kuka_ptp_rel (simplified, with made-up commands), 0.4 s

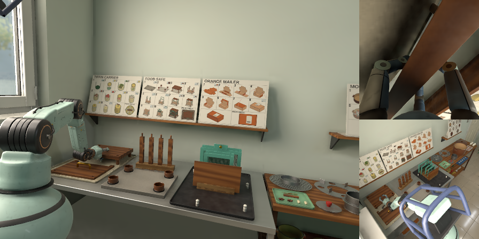R joints -21 71 78 24 -54 -13, 749 217 65, 98 3 -21, 21 1 98, 30, tips 0 -28 147, 17 11 147, -18 11 147. Torso joints 307. Base. Camera -571 -663 533, 96 24 -14, 25 -97 5

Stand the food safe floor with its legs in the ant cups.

PTP_REL {A1 0.00, A2 0.02, A3 -0.05, A4 0.01, A5 0.04, A6 -0.02}
GRIP(10.4)
SET_index({index_x -5.2, index_y -2.1, index_z -1.1})
SET_middle({middle_x 3.0, middle_y -2.3, middle_z 0.3})
